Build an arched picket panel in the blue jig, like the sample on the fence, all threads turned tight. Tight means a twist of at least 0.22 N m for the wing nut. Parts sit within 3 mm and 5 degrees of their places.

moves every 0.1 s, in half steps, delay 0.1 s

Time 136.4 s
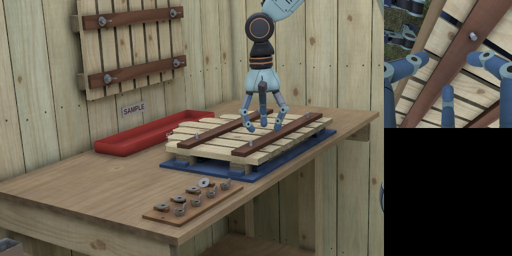C514 R538589609501600499418502558056t500463647i531518647m469518647e605474604

B499514500
B500508500
hold
hold
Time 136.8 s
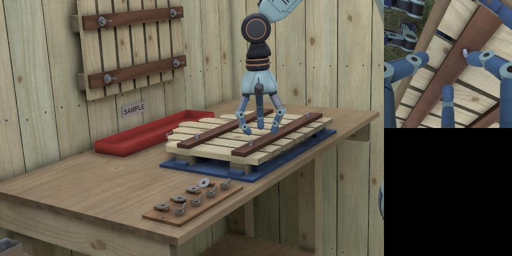C514 R536589605501600499418502558056t500463647i531518647m469518647e604474600

hold
hold
hold
R487500487500492500500t500506500i496497500m505497500
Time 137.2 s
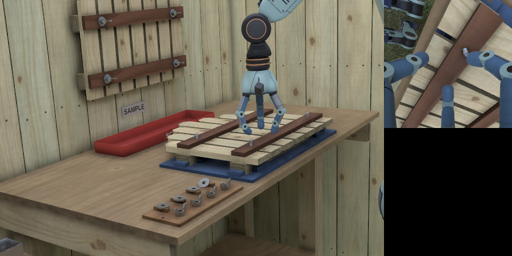C514 R536589606501600499418502558056t500463647i531518647m469518647e604474601

R474500474500482500500
R467502466500462500500t500506500i496497500m505497500
R465500464500442500500t500505500i496498500m504497500
R463500459500428500500t500502499i498499499m502499499
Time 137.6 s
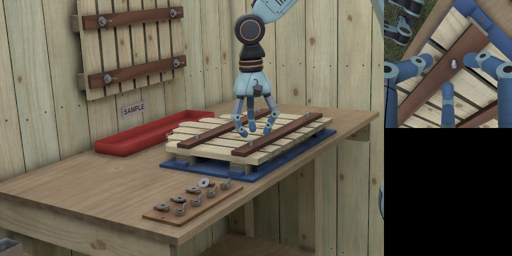C514 R530589599502600500405502532044t500471647i527515646m474515647e598476600

R459500457498422502500t500505498i494497498m507496498
R457500455498418502500t500502499i498499499m503499499
R457500455500418500500t500505499i494497499m506496498
R457502455500420500500t500508498i491495497m509495496
